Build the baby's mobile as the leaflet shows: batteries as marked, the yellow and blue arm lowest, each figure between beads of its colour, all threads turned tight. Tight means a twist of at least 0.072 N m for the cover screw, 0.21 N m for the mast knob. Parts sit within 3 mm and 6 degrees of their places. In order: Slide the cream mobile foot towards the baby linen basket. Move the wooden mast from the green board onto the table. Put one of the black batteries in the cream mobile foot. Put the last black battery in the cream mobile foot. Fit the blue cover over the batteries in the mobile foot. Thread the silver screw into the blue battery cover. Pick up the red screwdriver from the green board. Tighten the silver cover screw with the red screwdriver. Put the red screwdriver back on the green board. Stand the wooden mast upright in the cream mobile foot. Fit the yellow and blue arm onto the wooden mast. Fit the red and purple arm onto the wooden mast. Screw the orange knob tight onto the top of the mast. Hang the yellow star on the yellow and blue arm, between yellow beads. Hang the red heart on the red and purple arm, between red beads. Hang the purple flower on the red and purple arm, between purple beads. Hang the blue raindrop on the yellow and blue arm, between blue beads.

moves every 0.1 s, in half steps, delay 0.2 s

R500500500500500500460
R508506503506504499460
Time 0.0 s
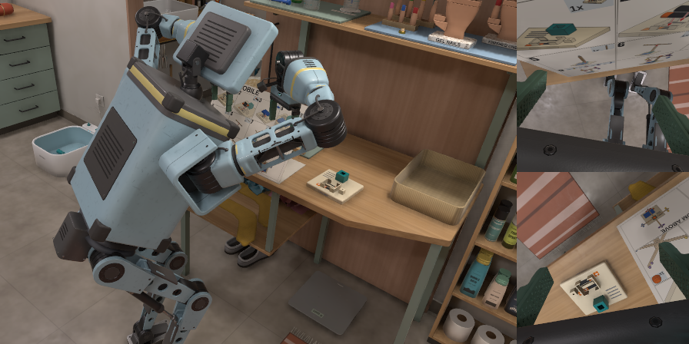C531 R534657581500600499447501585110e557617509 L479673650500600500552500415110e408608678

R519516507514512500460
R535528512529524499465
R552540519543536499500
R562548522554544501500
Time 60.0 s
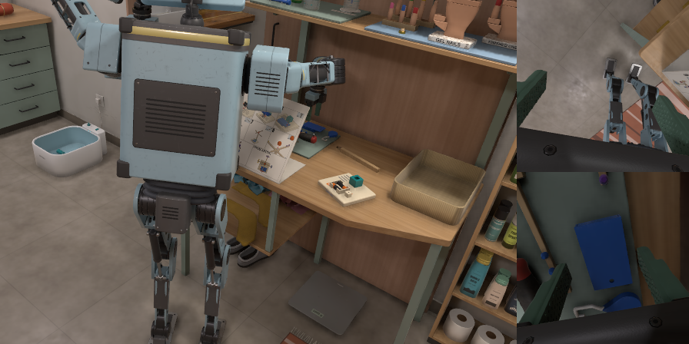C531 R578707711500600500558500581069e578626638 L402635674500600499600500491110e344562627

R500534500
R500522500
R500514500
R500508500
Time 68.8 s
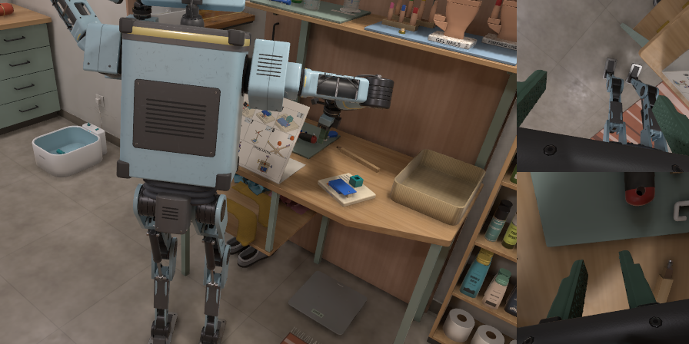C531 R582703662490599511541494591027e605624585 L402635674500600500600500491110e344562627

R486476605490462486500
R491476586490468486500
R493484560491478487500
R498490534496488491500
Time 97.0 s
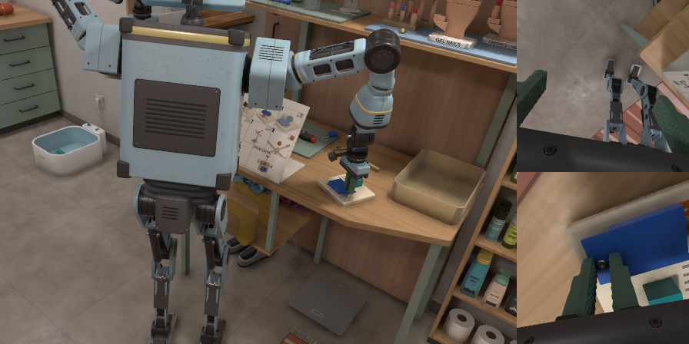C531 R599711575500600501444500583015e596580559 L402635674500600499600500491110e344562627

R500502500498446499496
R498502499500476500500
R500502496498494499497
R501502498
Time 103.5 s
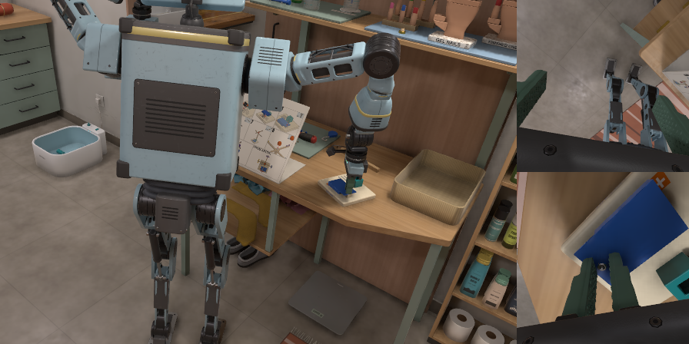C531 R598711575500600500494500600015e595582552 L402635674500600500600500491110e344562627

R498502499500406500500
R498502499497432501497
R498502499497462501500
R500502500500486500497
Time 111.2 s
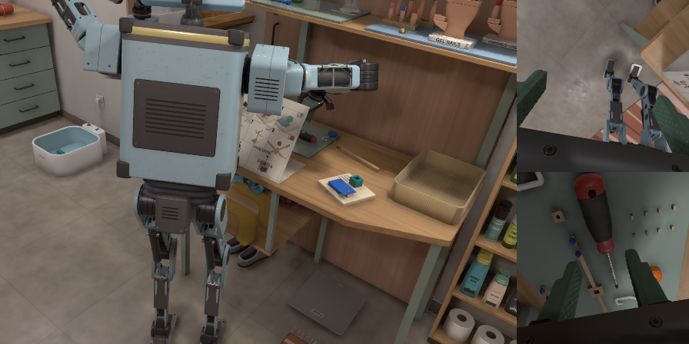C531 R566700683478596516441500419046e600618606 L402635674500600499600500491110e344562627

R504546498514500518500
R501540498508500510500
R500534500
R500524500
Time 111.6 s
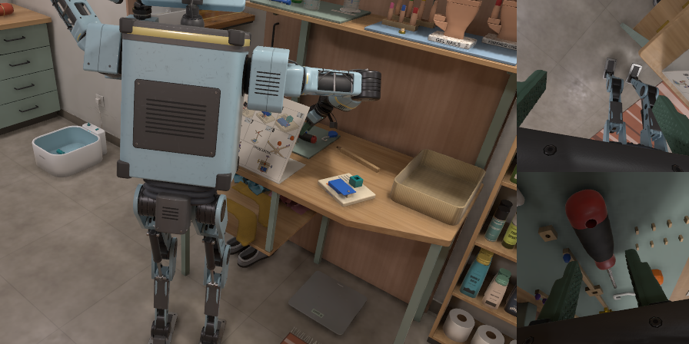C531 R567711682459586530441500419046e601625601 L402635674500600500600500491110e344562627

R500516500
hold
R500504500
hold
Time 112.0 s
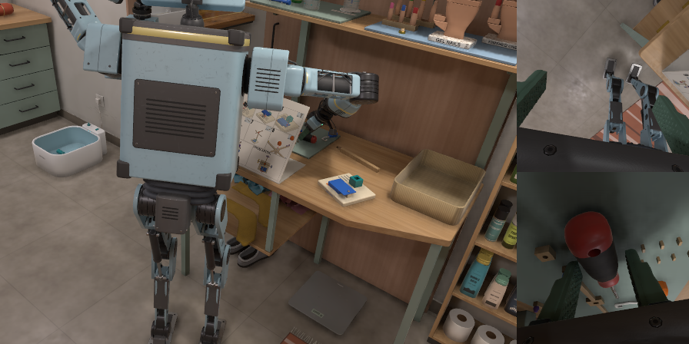C531 R567716682458586530441500419046e601626602 L402635674500600500600500491110e344562627

hold
R500500500500500500460
R500500500500500500460
R500500500500500500464
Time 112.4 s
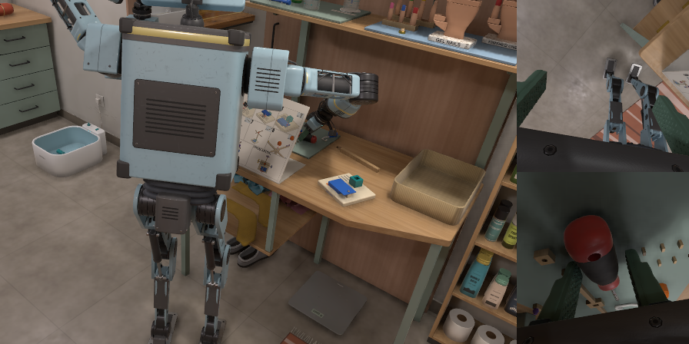C531 R567716682459586530441500419044e601626602 L402635674500600499600500491110e344562627

hold
R500498500
R500492500
R500482500
R501466498
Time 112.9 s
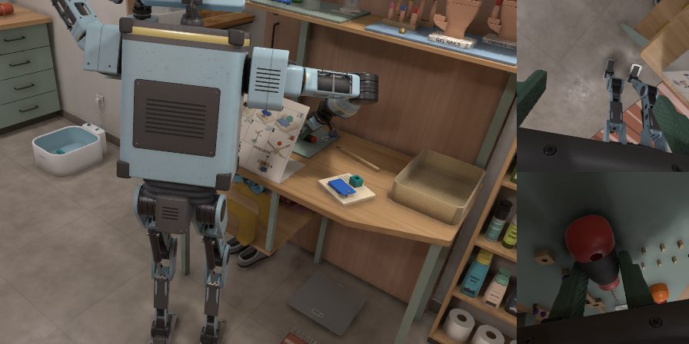C531 R567716682459586530441500419032e601626602 L402635674500600499600500491110e344562627

R502454497502496501500
R508452491507484507500
R513462482513472513500
R523480472520462517500
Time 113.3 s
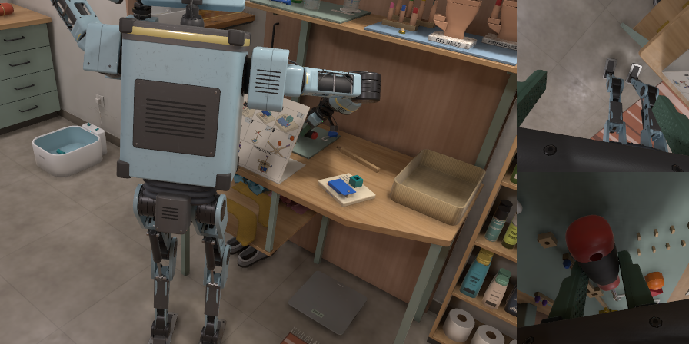C531 R567710682458586530442501419032e602624600 L402635674500600499600500491110e344562627

R527492468526456519500e503520473
R533496459530452519500e500530477
R536496450537446521500e498530480
R537494441543444522500e497526489
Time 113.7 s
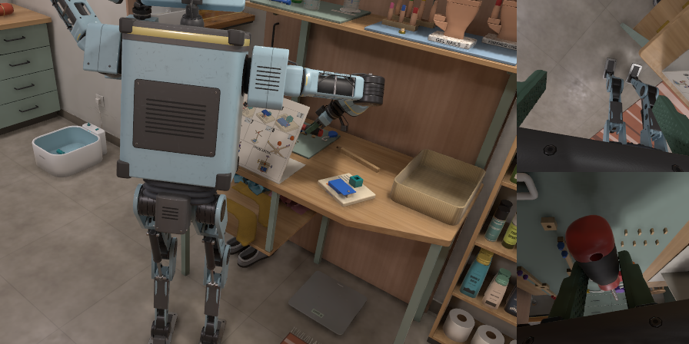C531 R571704677441576528465507407032e603625594 L402635674500600499600500491110e344562627

R537488434548444521500
R536484431553446521500
R533486424557450519500
R529484419559454518500
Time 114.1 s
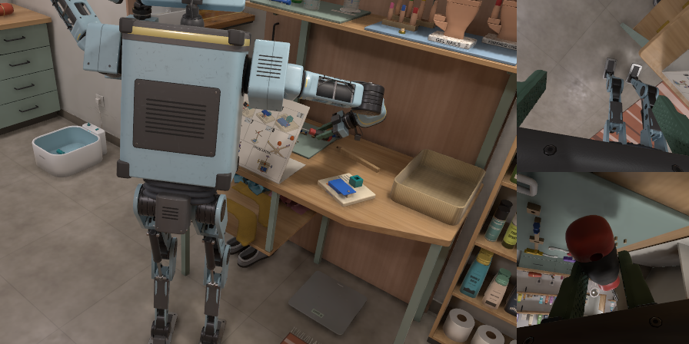C531 R581702662418554520504539408032e603632590 L402635674500600500600500491110e344562627

R525482414563456516500
R518482412566458515500
R513482409568462512500
R509480407570466509500
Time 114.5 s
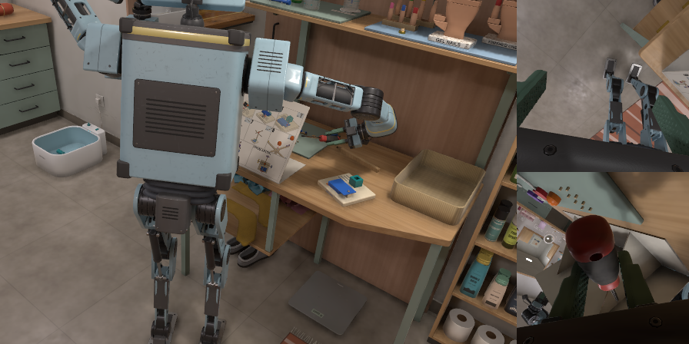C531 R586699647408537512521573434032e602634588 L402635674500600499600500491110e344562627

R506478404570466506500
R502474402569466503500
R502472400570464501500
R503470398569462499500
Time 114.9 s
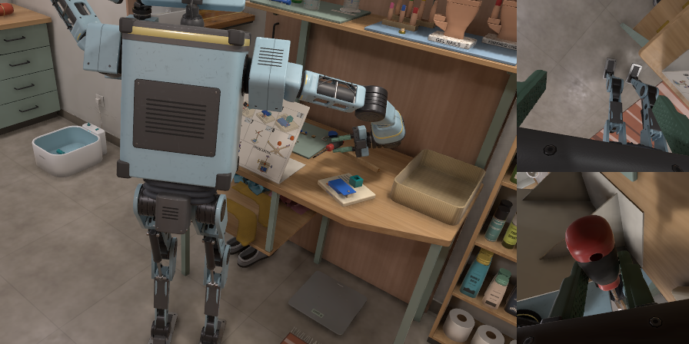C531 R589695627404527504526595485032e604629581 L402635674500600499600500491110e344562627

R504466396566460497500
R506462397564456496500
R511460400563452494500
R512460406561450493500e489428458
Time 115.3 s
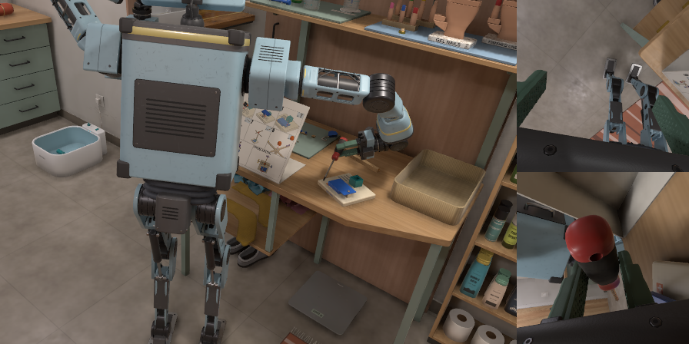C531 R589687602405530490522586547032e605611570 L402635674500600499600500491110e344562627

R514460414560450495500
R514464426558450498500
R514468440557448503500
R512472455558450506500
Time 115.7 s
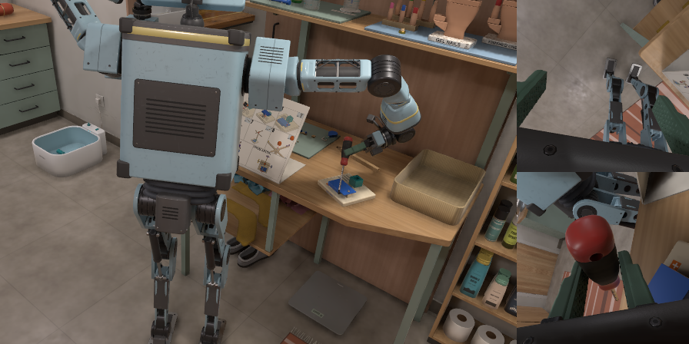C531 R592679583413542474501554584032e602596561 L402635674500600499600500491110e344562627

R510478469555454506500e481472459
R508486479550460508500e485486460
R505492489536472506500
R503496495521482504500
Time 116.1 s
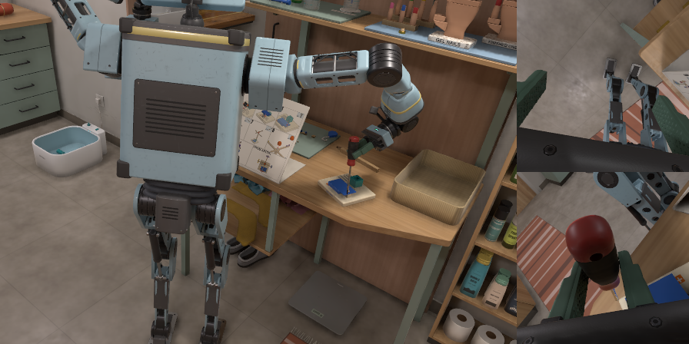C531 R594674574422552465471519594032e599590555 L402635674500600499600500491110e344562627

R500500500510492504500
hold
R500498500
hold
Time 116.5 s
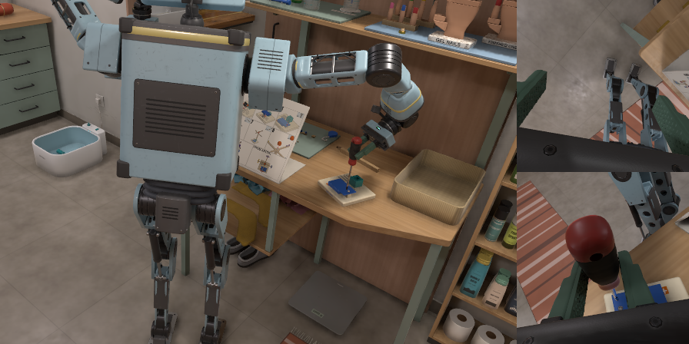C531 R594673573425556464456500590032e597589551 L402635674500600499600500491110e344562627

hold
R505502503500498500500
R510504504
R511506505500496500500
R511508505500496500500
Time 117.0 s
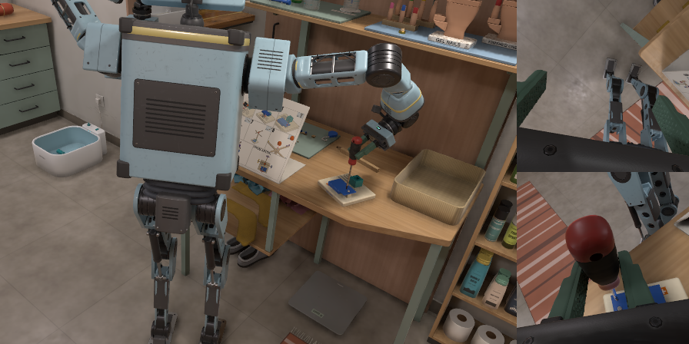C531 R595673573425556464456500590032e598590552 L402635674500600499600500491110e344562627

R506510502
R503512499
R500510500
R500512500501498498500
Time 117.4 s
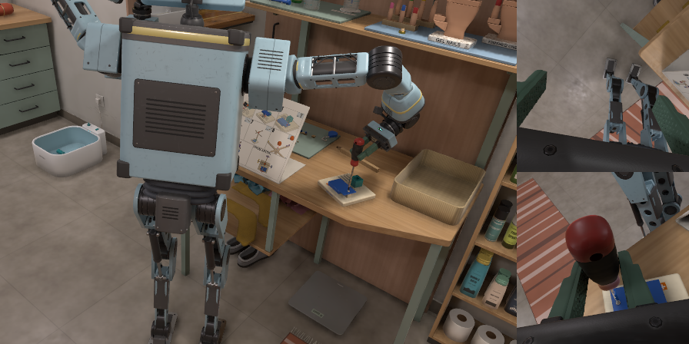C531 R597675574426556462454500589032e599592553 L402635674500600499600500491110e344562627

R500514500
hold
R502516501501500498500
hold
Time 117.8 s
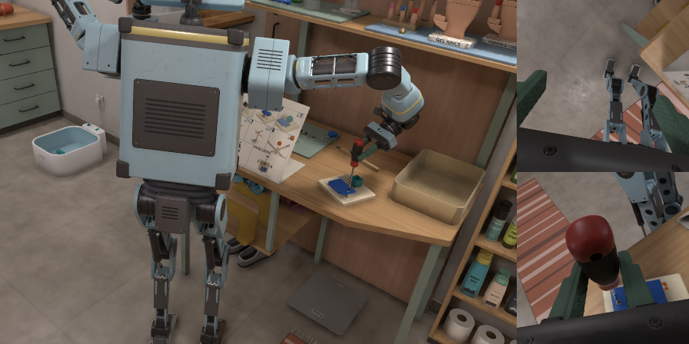C531 R597675574426555462454500589032e599592553 L402635674500600499600500491110e344562627

R500516500
hold
hold
R500514500502508497500
R500512500502518497500
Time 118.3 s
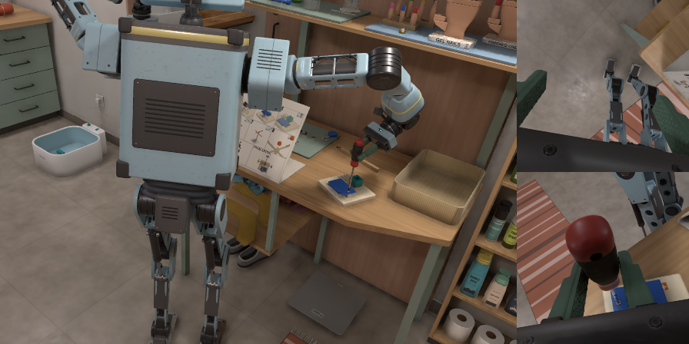C531 R597675574426555461454500589032e599593554 L402635674500600499600500491110e344562627

R500512500502532497500
R499510502502544497500
R499510502499550497500
R501510503499550497500
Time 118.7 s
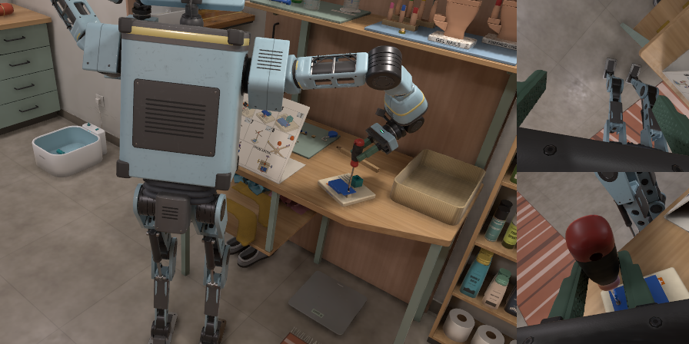C531 R597675574419555479474499597032e598591551 L402635674500600499600500491110e344562627

R501510503499550497500
R501510503499552497500
R501510503499552497500
R501510503498552496500
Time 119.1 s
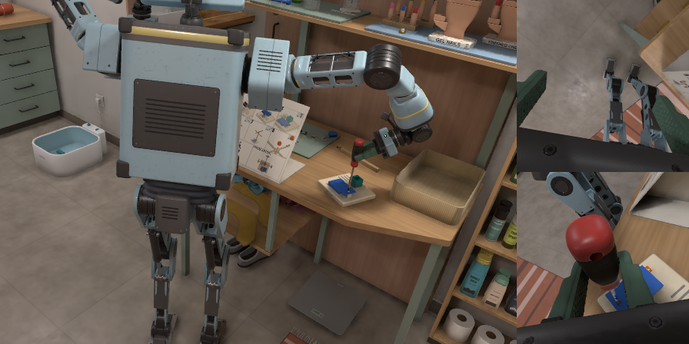C531 R597675574416555506507499600032e596589547 L402635674500600499600500491110e344562627

R502510501498550496500
R503510502498546496500
R503510502497536498500
R503510499497524498500
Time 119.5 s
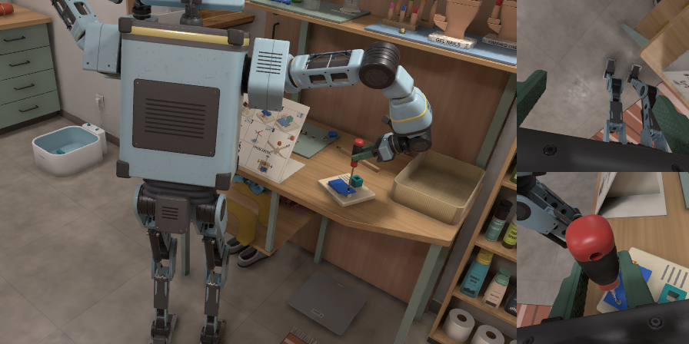C531 R597675575426555539547499589032e590586539 L402635674500600499600500491110e344562627

R503508499498508499500
R501508498497494498500
R500502500497486498500
R500498500499482497500
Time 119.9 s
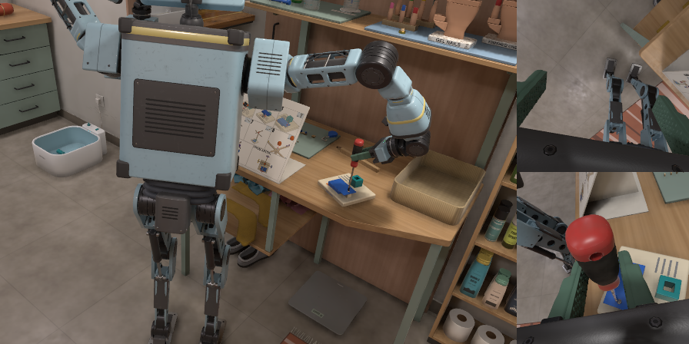C531 R597675575430555545554500584032e589585536 L402635674500600499600500491110e344562627

R494492501498486499500
R491486504500494500500
R487488506500498500500
R487492506
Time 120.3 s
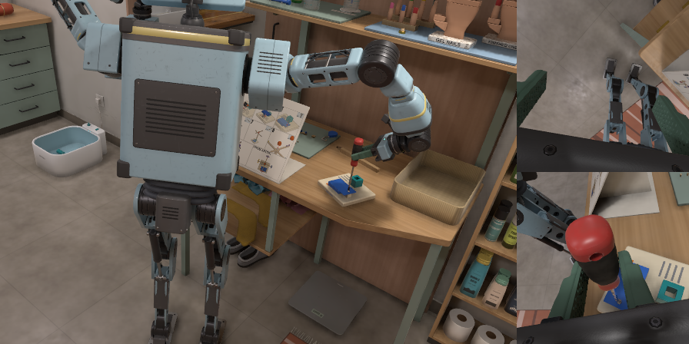C531 R596673576426556537545500589032e589584538 L402635674500600500600500491110e344562627

R492498505
hold
R500500500
hold
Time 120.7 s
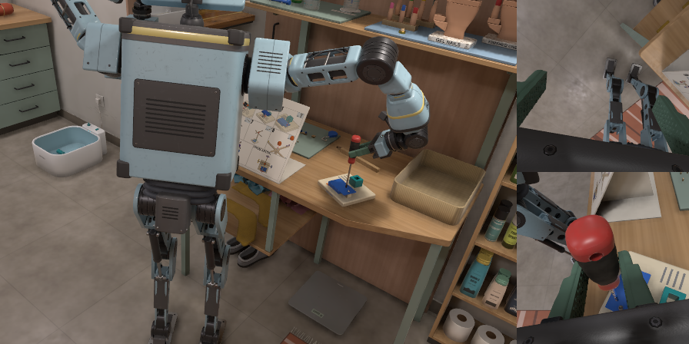C531 R594672577426556537545500589032e589583538 L402635674500600500600500491110e344562627

R500500500500498500500
R498500499500490500500
R498498499500480500500
R498498496500464500500
R497498493500450500500
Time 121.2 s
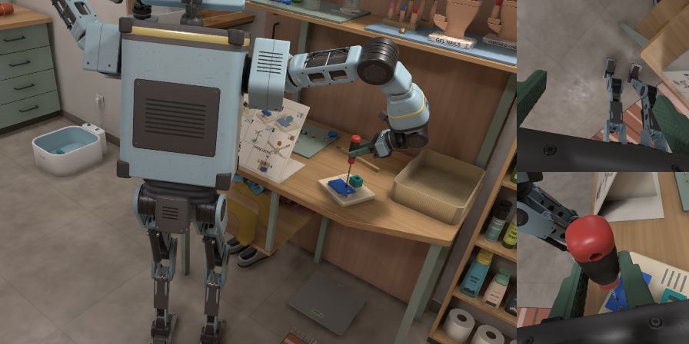C531 R594672576424556533540500592032e589583539 L402635674500600500600500491110e344562627

R497500493499442502500
R500498493499438502500
R502498494500440500500
R503498492500446500500
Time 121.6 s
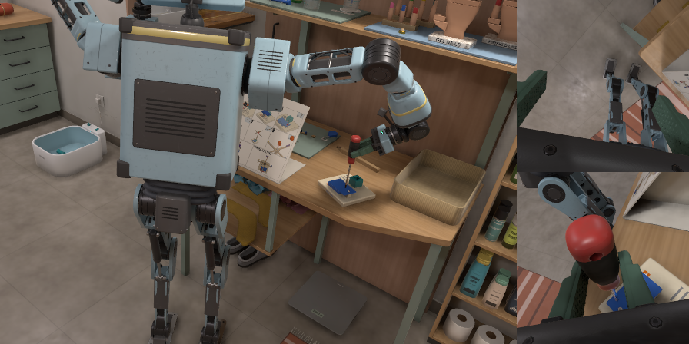C531 R594672575417556498497500600032e594586547 L402635674500600499600500491110e344562627

R502498494499458502500
R500500496499472502500
R500500500500486500500
hold
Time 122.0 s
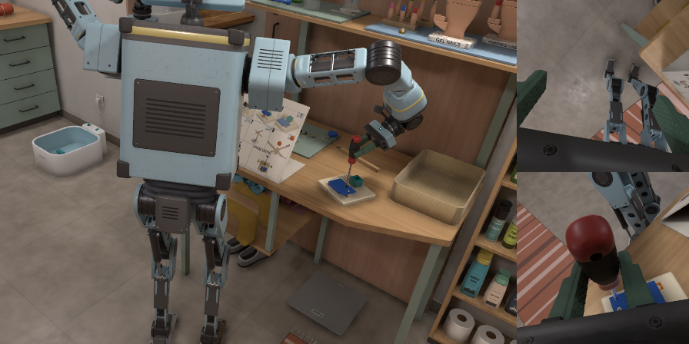C531 R594672573422555471466500594032e597588551 L402635674500600499600500491110e344562627

hold
hold
R504502500500508500500
R511504502500514500500
R512506503500520500500
